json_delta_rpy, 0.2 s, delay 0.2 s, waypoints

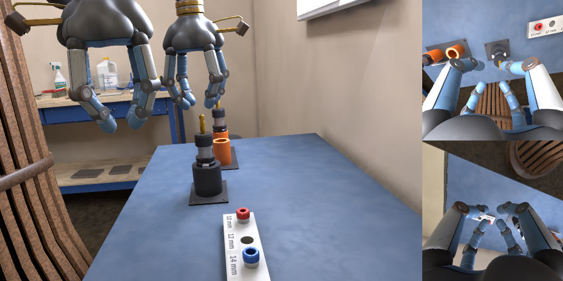R 513 -190 243, 0 0 -100, 13 99 0, 32, tips 0 -26 179, 26 0 179, 0 26 179, -26 0 178. L 547 71 224, 1 0 -100, 78 -62 1, 55, tips 0 37 178, 37 -1 179, -1 -37 179, -37 1 179. Camera 795 -589 330, -31 91 -28, 95 30 -9

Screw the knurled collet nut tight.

{"right": {"position": {"x": 0.1, "y": 0.4, "z": 0.2}, "rotation": {"roll": -0.2, "pitch": 0.2, "yaw": 0.1}, "index": {"index_x": 0.4, "index_y": 0.0, "index_z": -0.3}, "middle": {"middle_x": 0.0, "middle_y": 0.3, "middle_z": 0.1}, "ring": {"ring_x": -0.1, "ring_y": 0.0, "ring_z": 0.0}}, "left": {"position": {"x": -18.3, "y": 54.7, "z": 18.0}, "rotation": {"roll": -0.2, "pitch": 0.4, "yaw": 20.8}, "thumb": {"thumb_x": 0.0, "thumb_y": 0.7, "thumb_z": -0.8}, "index": {"index_x": 0.6, "index_y": 0.4, "index_z": 0.2}, "middle": {"middle_x": 0.5, "middle_y": -0.5, "middle_z": 0.2}, "ring": {"ring_x": -0.5, "ring_y": -0.2, "ring_z": 0.2}}}
